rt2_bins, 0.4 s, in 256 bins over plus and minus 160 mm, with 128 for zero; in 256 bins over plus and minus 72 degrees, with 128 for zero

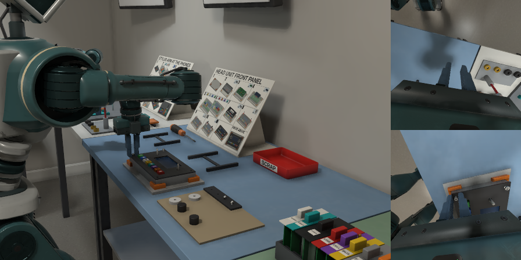R 364 31 52, 0 0 -100, 98 -20 0, 14. L 401 353 130, -1 0 -100, 19 98 0, 23. Base. Camera -311 -1129 507, 61 75 -27, 78 -63 0

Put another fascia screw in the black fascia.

0 129 119 150 128 128 128 195 128 128 128 128 128 128 201 128 128 128
